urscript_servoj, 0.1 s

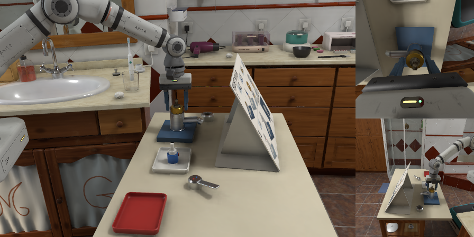R joints -12 51 69 0 60 -66, 720 136 108, 0 0 -100, -98 21 0, 56. Torso joints 487. Camera 589 -966 533, 11 91 -39, 99 -14 -4
servoj([-0.2041, 0.8843, 1.2019, -0.0033, 1.0550, -1.1500])
rq_move(125)
set_torso([0.487])

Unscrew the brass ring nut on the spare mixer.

servoj([-0.2041, 0.8853, 1.1989, -0.0033, 1.0588, -0.6348])
